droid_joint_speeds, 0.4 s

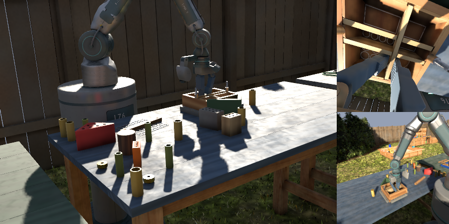R joints -36 31 122 0 27 -132, 390 264 810, -1 -1 -100, -20 -98 1, 12. Torso joints 126. Base. Camera 1367 -916 1191, -68 68 -28, 71 70 -5

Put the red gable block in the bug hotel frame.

[0.04, -0.37, -0.01, 0.00, 0.38, 0.32, 0.87, 0.000, 0.000, 0.000, 0.000]
